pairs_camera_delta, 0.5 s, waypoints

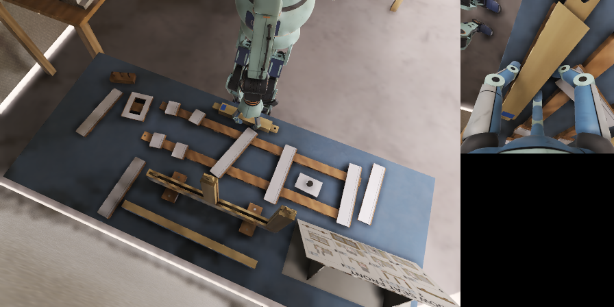R 72 -134 1146, -3 38 93, -38 85 -36, 52, tips 0 -41 155, 26 16 148, -27 16 147. Base. Camera 1026, 3 -38 -92

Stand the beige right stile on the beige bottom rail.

position x=-28 y=-3 z=-54 rotation rx=-7.6 ry=+0.9 rz=+6.3 grip=-14 thumb thumb_x=+0 thumb_y=+12 thumb_z=-1 index index_x=+0 index_y=-7 index_z=-1 middle middle_x=+0 middle_y=-6 middle_z=-1 | base forward=+0 left=+0 turn_left=+0.0
